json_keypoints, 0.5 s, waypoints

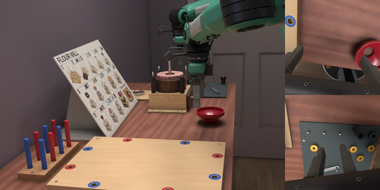R 566 -300 945, 0 0 -100, 22 -97 0, 28. L 428 248 925, 0 0 -100, -1 -100 0, 110. Base. Camera 317 1379 1253, 24 -93 -26, -97 -24 -6
{"right": {"points": [566.1, -299.7, 1064.8, 560.3, -276.3, 944.8, 571.1, -323.5, 944.8]}, "left": {"points": [428.7, 248.3, 1045.5, 427.5, 183.2, 925.5, 428.9, 313.2, 925.5]}, "base": [0.0, 0.0, 0.000]}

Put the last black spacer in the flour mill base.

{"right": {"points": [577.3, -371.3, 1033.3, 567.1, -349.5, 913.3, 586.7, -393.8, 913.4]}, "left": {"points": [428.7, 247.8, 1045.5, 427.5, 182.8, 925.5, 428.9, 312.8, 925.5]}, "base": [0.1, 0.0, 0.000]}
